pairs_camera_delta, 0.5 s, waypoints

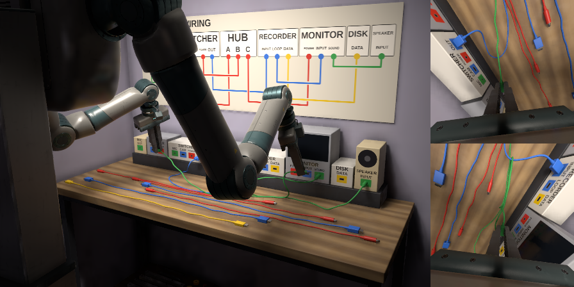R 271 84 1296, 35 83 43, 18 -51 84, 10. L -228 19 1610, 7 81 59, -77 41 -48, 10. Base. Camera 515, -3 -97 -24

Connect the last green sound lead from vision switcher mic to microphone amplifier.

R: position x=-175 y=-26 z=+112 rotation rx=+0.6 ry=-23.1 rz=-5.4 grip=-10 | L: position x=-49 y=-9 z=+33 rotation rx=-1.6 ry=+22.1 rz=+10.4 grip=-10 | base forward=+0 left=+0 turn_left=+0.0
